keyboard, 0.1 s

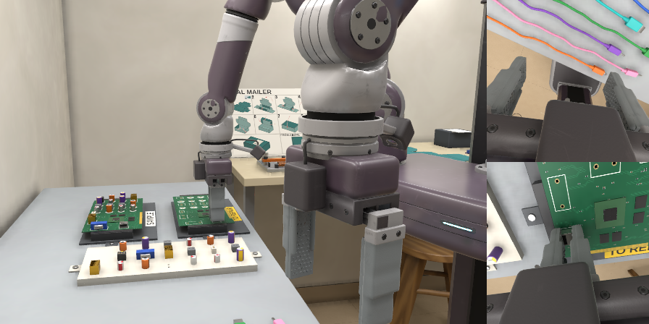R -55 292 929, 0 100 0, -21 0 98, 12. L 82 187 385, 0 100 0, -48 0 88, 94. Base. Camera 319, 0 19 98, 100 0 0

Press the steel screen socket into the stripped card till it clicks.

R> x12
